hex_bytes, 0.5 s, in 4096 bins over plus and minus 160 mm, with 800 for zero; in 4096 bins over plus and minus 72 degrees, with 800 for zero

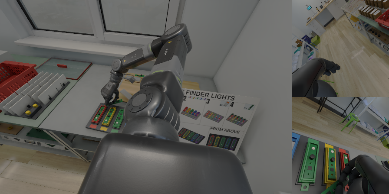R -174 534 437, 0 100 0, -63 0 -78, 2, tips 18 34 106, 19 57 109, 6 45 64, -10 42 57, -22 41 52. L -522 78 -143, 0 100 0, 99 0 -15, 96, tips 15 12 123, 21 -106 124, 4 -106 125, -13 -107 122, -28 -104 102. Base. Head -81 47. Camera 602, 3 74 68, 100 -4 0

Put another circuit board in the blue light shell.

C778DC7FE806808393FFF800800800800800800800800800800800800800800800800800800800800800000800800800800800800800800800800800800800800800800800800800800
